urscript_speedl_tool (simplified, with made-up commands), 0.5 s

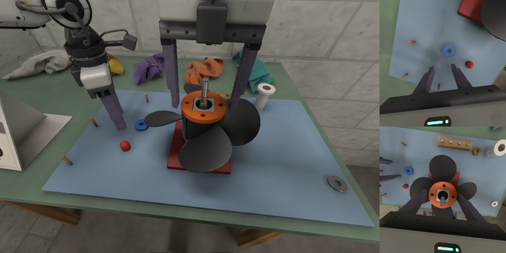R 28 192 237, -1 100 0, 99 1 -13, 100. L -202 312 315, 0 100 -1, 41 0 -91, 56. Base. Head 0 48. Camera 354, 0 74 67, 100 0 0

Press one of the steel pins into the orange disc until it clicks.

right: speedl(in_tool([0.104, 0.039, -0.036, 0.00, 0.01, 0.53]), a=5)
right: rq_move(116)
left: speedl(in_tool([0.000, 0.000, 0.000, 0.00, 0.00, 0.00]), a=5)
left: rq_move(143)
set_base([0.000, 0.000, 0.000])
set_head([0.00, 0.00])
